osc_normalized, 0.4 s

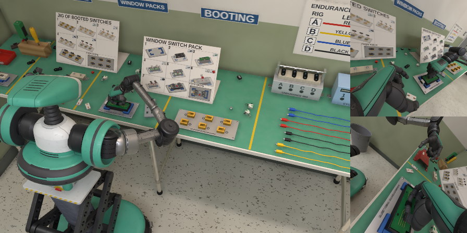R 485 -43 28, 3 2 -100, -1 100 2, 4, tips 17 33 107, 18 57 108, 6 45 63, -10 43 56, -22 41 51. L 451 179 115, -20 -79 -58, -97 24 1, 45, tips 15 -6 124, 15 -87 125, 6 -43 74, -10 -40 66, -22 -39 60. Base. Camera -594 -790 1338, 62 24 -75, 31 -95 -6

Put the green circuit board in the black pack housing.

[0.000, 0.000, 0.029, 0.000, 0.000, 0.000, 1.00, 0.000, 0.000, 0.000, 0.000, 0.000, 0.000, 0.000, 0.000, 0.000, 0.000, 0.000, 0.000, 0.000, 0.000, 0.000, 0.000, 0.000, 0.000, 0.000, 0.000, 0.000, 0.08, 0.000, 0.000, 0.000, 0.000, 0.000, 0.000, 0.000, 0.000, 0.000, 0.000, 0.000, 0.000, 0.000, 0.000, 0.000, 0.000, 0.000, 0.000]
